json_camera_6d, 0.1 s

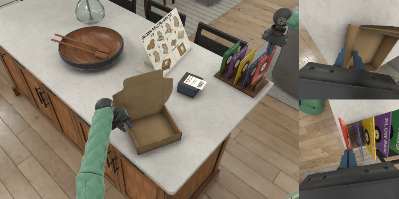R 637 -250 1419, 0 69 72, -70 -52 49, 3. L -114 141 1326, 39 51 77, 84 -54 -7, 26. Base. Camera 2049, 0 -68 -73
{"right": {"position": [0.637, -0.250, 1.419], "rotation": [-0.714, 0.505, -0.485, -0.700, -0.517, 0.493], "gripper": 0.003}, "left": {"position": [-0.114, 0.141, 1.326], "rotation": [-0.385, -0.671, 0.634, 0.838, -0.542, -0.066], "gripper": 0.026}, "base": [0.000, 0.000, 0.000]}

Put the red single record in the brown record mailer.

{"right": {"position": [0.593, -0.242, 1.391], "rotation": [-0.805, 0.419, -0.421, -0.594, -0.571, 0.567], "gripper": 0.000}, "left": {"position": [-0.115, 0.141, 1.327], "rotation": [-0.385, -0.671, 0.633, 0.837, -0.543, -0.067], "gripper": 0.026}, "base": [0.000, 0.000, 0.000]}
